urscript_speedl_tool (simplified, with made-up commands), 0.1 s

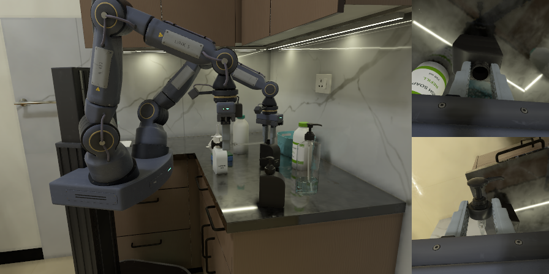R 51 194 747, 0 100 0, 4 0 100, 32. L 268 292 1170, 0 100 0, -63 0 78, 27. Base. Camera 411, -1 22 97, 100 3 0

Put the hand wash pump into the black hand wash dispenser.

right: speedl(in_tool([0.000, 0.000, 0.000, 0.00, 0.00, 0.00]), a=5)
right: rq_move(204)
left: speedl(in_tool([0.000, 0.000, 0.000, 0.00, 0.00, 0.00]), a=5)
left: rq_move(255)
set_base([0.000, 0.000, 0.00])
